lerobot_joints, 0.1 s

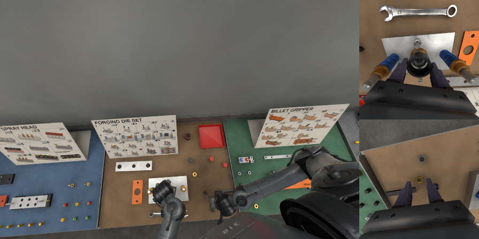R joints 1 42 -92 102 1 -60 115, 36 -153 42, 0 0 -100, 42 91 0, 38. L joints -21 1 -43 96 53 -73 -51, 204 50 95, 0 0 -100, 64 77 0, 57. Torso joints 768. Base. Head -29 69. Camera 209 -27 995, 32 -17 -93, -48 -88 0
{"right_j1.pos": 0.5, "right_j2.pos": 42.0, "right_j3.pos": -91.6, "right_j4.pos": 102.0, "right_j5.pos": 1.3, "right_j6.pos": -60.1, "right_j7.pos": 114.8, "right_grip.pos": 40, "left_j1.pos": -21.4, "left_j2.pos": 0.6, "left_j3.pos": -42.7, "left_j4.pos": 96.0, "left_j5.pos": 53.4, "left_j6.pos": -72.8, "left_j7.pos": -51.1, "left_grip.pos": 61, "t1.pos": 767.9, "forward.pos": 0.0, "left.pos": 0.0, "turn_left.pos": 0.0, "pan.pos": -28.7, "tilt.pos": 68.6}

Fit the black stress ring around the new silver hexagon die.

{"right_j1.pos": 0.6, "right_j2.pos": 42.0, "right_j3.pos": -91.6, "right_j4.pos": 102.0, "right_j5.pos": 1.3, "right_j6.pos": -60.1, "right_j7.pos": 114.8, "right_grip.pos": 40, "left_j1.pos": -22.5, "left_j2.pos": -1.5, "left_j3.pos": -39.5, "left_j4.pos": 93.5, "left_j5.pos": 49.2, "left_j6.pos": -70.1, "left_j7.pos": -50.3, "left_grip.pos": 46, "t1.pos": 767.9, "forward.pos": 0.1, "left.pos": 0.0, "turn_left.pos": 0.0, "pan.pos": -28.7, "tilt.pos": 68.6}
